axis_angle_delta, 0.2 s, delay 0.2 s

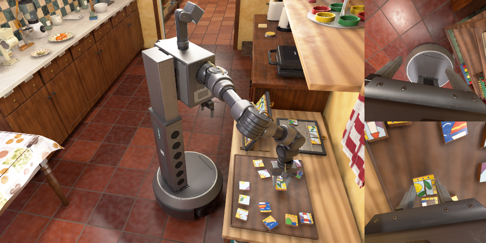R 119 -705 771, -8 -10 -99, -77 63 0, 49. L 294 116 644, 0 0 -100, 0 -100 0, 110. Base. Camera -652 -1136 1826, 39 68 -63, 83 -55 -7

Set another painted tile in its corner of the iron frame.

right position: 9.8 4.0 1.8; rotation: 0.00 0.01 1.00 28.3; gripper: 4.5
left position: 0.0 0.0 0.0; rotation: -0.27 0.96 0.12 0.1
base: 0.0 0.0 0.0
